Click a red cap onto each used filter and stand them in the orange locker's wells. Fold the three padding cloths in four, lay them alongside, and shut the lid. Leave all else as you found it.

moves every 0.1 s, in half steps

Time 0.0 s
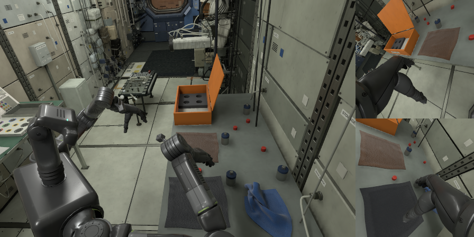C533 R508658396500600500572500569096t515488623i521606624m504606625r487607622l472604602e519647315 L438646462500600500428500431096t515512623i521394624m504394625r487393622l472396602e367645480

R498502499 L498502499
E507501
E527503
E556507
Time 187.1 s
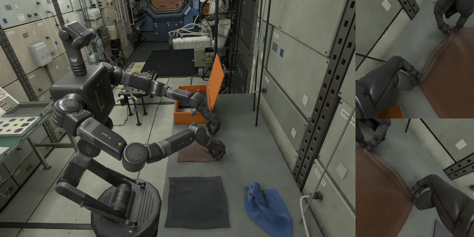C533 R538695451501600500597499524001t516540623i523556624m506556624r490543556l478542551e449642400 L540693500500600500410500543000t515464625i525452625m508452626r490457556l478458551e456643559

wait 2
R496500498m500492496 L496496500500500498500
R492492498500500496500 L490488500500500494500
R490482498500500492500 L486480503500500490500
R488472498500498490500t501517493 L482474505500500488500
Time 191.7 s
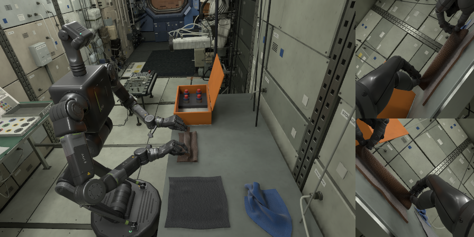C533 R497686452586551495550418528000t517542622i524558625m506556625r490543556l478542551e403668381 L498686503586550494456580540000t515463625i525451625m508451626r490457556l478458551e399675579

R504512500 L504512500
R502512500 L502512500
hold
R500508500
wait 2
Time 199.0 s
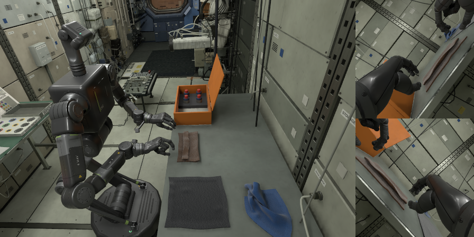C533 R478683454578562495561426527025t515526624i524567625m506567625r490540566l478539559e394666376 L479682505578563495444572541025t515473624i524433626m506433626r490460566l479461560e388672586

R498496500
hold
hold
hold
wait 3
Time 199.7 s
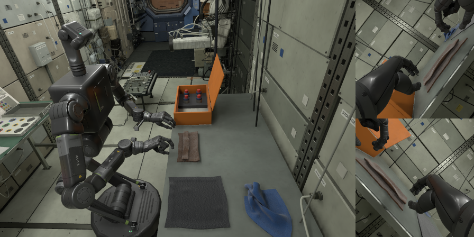C533 R478681454577564495563427527025t515526624i524567625m506567625r490540566l478539559e394666376 L479681505577564495443571541025t515473624i524433626m506433626r490460566l479461560e389672586

R506506500500500504500t500494500i500507500m500506500 L504506500500500506500t500506500i500495500m500495500
R510504502500500512500t500488500i500512500m500512500 L510504498500500512500t500511500i500489500m500489500
R516502501499498518500t500484500i500516500m500517500e530490495 L516500497501500518500t500516500i500484500m500484500
R518500501499498524500t500485500i500515500m500515500 L520500495501500524500t500516500i500484500m500484500
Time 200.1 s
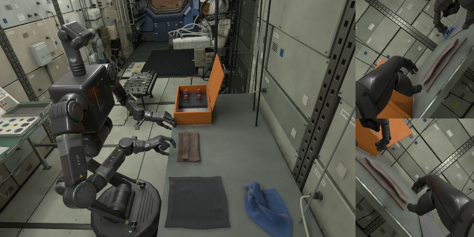C533 R479682454572569495567431528047t515516624i524578625m506578625r490540566l478539559e397666376 L480682505572569496438567541046t515483624i524423626m506423626r490460566l479461560e392671586

R522494501499498530500 L524494495501500530500
R524492501501496534500 L526494495501500534500
R526494503501496534500i500501500 L526494495501500534500
R524502501499496534500 L524500493503500536500
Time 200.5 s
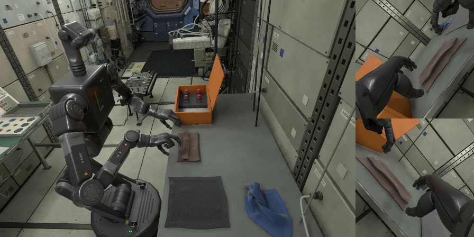C533 R483680454556583497580447529066t515506624i524588625m506587625r490540566l478539559e406662375 L484680504556583496426552542067t515494624i524412626m506412626r490460566l479461560e405670586

R522504503499496536500 L524502493503500536500
R522504503499496536500 L524506493501500536500e570480487
R524508503501498536500 L524510493501500534500e563480485
R526514503501498534500 L526514493501500534500
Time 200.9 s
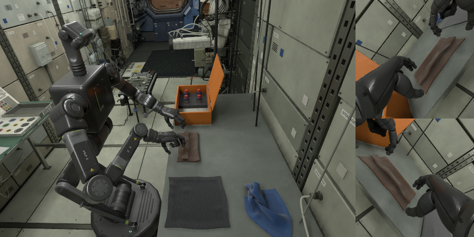C533 R486680455535594498589467531066t515506624i524588625m506587625r490540566l478539559e416658377 L488680502535594498416532543067t515494624i524412626m506412626r490460566l479461560e418666583

R526522503501500534500 L528520493501500536500
R526524505503500534500e545482514 L526524493501502534500
R522526505503500532500 L524526493501502532500
R520526503503500528500 L520524493501500528500
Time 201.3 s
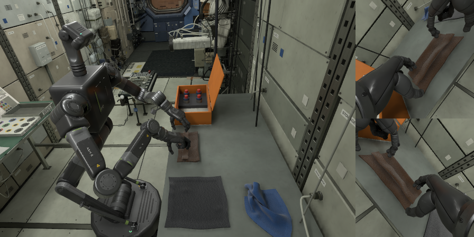C533 R491684456513599499594488531066t515506624i524588625m506587625r490540566l478539559e425655380 L492684501512599499411512544067t515494624i524412626m506412626r490460566l479461560e428664578

R514522503501500524500 L516520495501498522500
R510516502501500518500 L510518496501500516500
R504510502
L500508500
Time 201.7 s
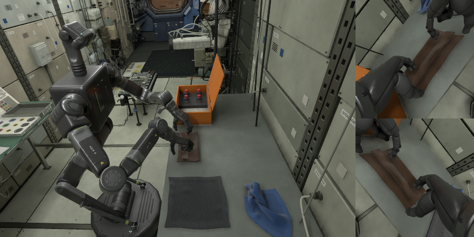C533 R493686456500600500595500531066t515506624i524588625m506587625r490540566l478539559e429654382 L495686500500600499410500544067t515494624i524412626m506412626r490460566l479461560e432663575

hold
L498500500500500500500
hold
R500502500 L500500500
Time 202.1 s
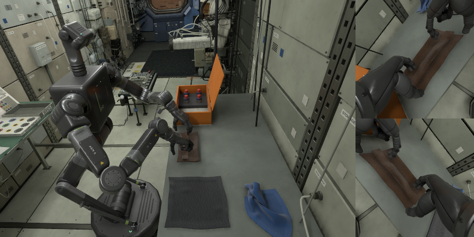C533 R493686456500600500595500531066t515506624i524588625m506587625r490540566l478539559e429654382 L494686500500600499410500544067t515494624i524412626m506412626r490460566l479461560e432663574

hold
hold
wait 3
R496506500 L496506500
hold
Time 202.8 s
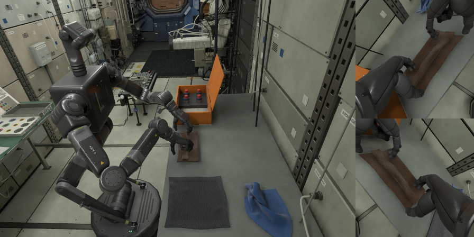C533 R493686456500600500595500531066t515506624i524588625m506587625r490540566l478539559e429654382 L494686500500600499410500544067t515494624i524412626m506412626r490460566l479461560e432663574

R496506500
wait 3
L498508500
R498508500
R496510500 L496510500
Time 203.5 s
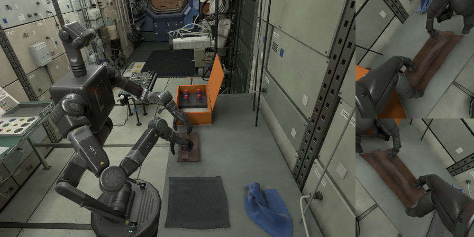C533 R493686456500600500595500531066t515506624i524588625m506587625r490540566l478539559e429654382 L494686500500600499410500544067t515494624i524412626m506412626r490460566l479461560e432663575

R496512500 L496510500
R494512500 L494512500502500500500
R494512500 L494512500
R494512500 L494514500
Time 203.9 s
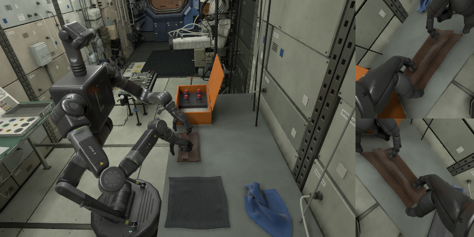C533 R492687456500600500595500531066t515506624i524588625m506587625r490540566l478539559e428654382 L494687500500600500410500544067t515494624i524412626m506412626r490460566l479461560e432663575

R496512502 L494514500
R496514502 L496514500
R494514502 L496514500
R494514500 L496514502
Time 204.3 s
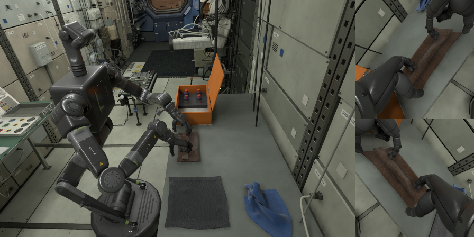C533 R491689456500600500595500531066t515506624i524588625m506587625r490540566l478539559e427655382 L493689500500600500410500544067t515494624i524412626m506412626r490460566l479461560e431664575

R496514500 L496514502
R498516500 L496514500
R498516500 L498514500
R498514500 L498514500
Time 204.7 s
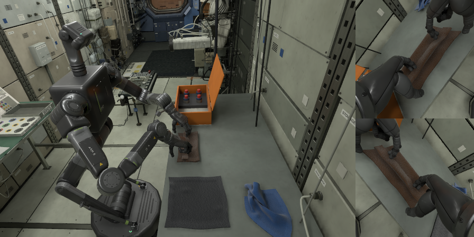C533 R491691456500600500595500531066t515506624i524588625m506587625r490540566l478539559e426656382 L492690500500600500410500544067t515494624i524412626m506412626r490460566l479461560e430664575

R498514500 L498514500
R498514500 L498516500
R498514500 L500516500
R500514500 L498514500
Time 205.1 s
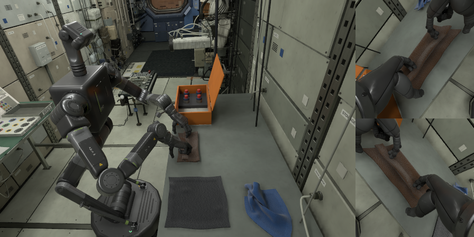C533 R491692456500600500595500531066t515506624i524588625m506587625r490540566l478539559e426656382 L493692500500600500410500544067t515494624i524412626m506412626r490460566l479461560e429665575

R500516500 L498514500
R498516500 L498516500
R498514500 L498516500
R500500500 L498500500
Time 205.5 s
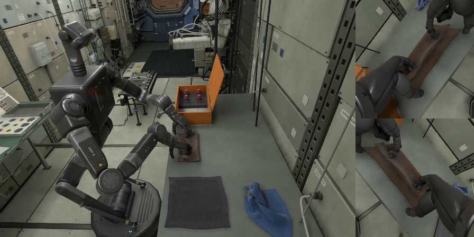C533 R491693456501600500595500531066t515506624i524588625m506587625r490540566l478539559e425657382 L492693500500600500410500544067t515494624i524412626m506412625r490460566l479461560e429665575

R500500500
hold
hold
hold
Li500501500
